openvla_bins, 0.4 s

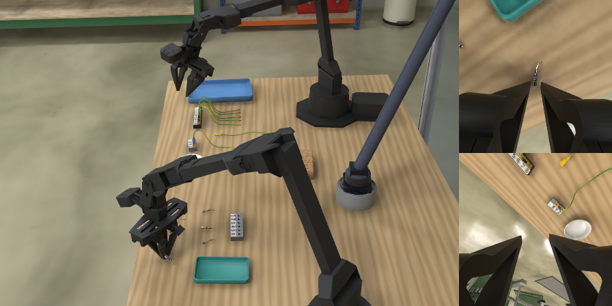R -134 -180 1710, -29 85 45, 72 50 -48, 36. L -150 227 1366, 2 85 53, -58 44 -68, 14. Camera 930, -3 -85 -53

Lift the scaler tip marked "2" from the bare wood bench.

128 128 128 128 127 128 139 127 130 129 128 128 128 53
